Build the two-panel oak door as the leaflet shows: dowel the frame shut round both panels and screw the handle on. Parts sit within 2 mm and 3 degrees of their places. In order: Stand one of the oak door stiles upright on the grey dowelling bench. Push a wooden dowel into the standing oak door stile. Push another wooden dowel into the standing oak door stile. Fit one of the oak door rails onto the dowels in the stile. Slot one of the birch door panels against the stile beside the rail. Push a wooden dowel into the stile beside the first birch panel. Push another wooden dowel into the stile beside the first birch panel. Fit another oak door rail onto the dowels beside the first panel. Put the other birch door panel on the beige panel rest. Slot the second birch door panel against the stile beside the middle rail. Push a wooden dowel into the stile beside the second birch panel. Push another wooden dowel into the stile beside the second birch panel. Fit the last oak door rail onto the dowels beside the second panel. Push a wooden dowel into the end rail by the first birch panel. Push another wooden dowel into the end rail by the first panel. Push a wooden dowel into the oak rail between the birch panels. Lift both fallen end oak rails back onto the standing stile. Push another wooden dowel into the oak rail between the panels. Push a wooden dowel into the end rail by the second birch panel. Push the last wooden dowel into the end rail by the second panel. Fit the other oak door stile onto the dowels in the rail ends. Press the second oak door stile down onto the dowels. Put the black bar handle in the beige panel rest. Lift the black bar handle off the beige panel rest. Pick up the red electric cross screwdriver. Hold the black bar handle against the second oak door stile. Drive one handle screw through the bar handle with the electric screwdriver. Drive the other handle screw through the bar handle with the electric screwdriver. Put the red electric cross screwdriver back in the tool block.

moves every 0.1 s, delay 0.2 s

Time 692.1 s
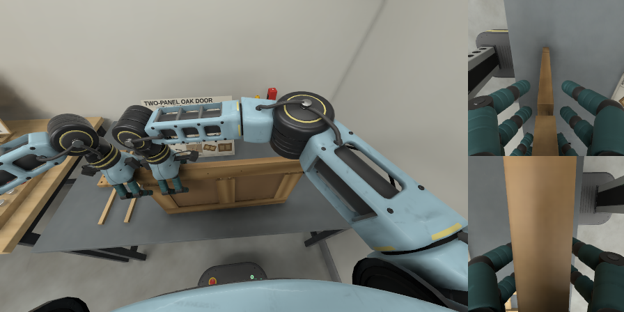C551 R462606310512599500509499400036t518474631i519526631m481526631r481474631e531545302 L435607308520598502490500600036t518526631i519474631m481474631r481526631e378556247

hold
R501504499 L501503499
R501508500 L501507499
R501511500 L501510500
R502513501 L501513500
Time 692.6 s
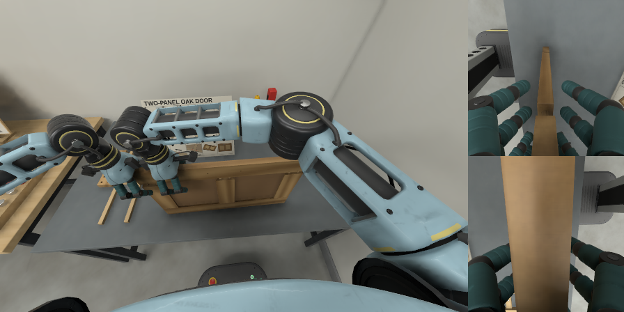C551 R461606310511599501509500400036t518474631i519526631m481526631r481474631e531545302 L435607308520598502490500600036t518526631i519474631m481474631r481526631e377556247

R502516502 L501516501
R502518503 L501517502
L501515502
hold
R503514503
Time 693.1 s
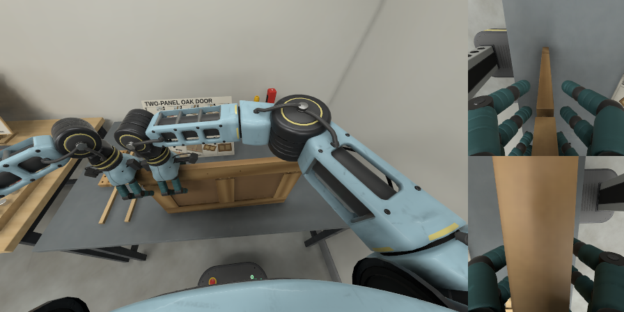C551 R460608311510599501509500400036t518474631i519526631m481526631r481474631e530547304 L434609309520598503490499600036t518526631i519474631m481474631r481526631e377556248

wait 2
R503516504 L501515502
R503518504 L501517503
R503520504 L501519503
R503521504 L502520503
R503522504 L502522503
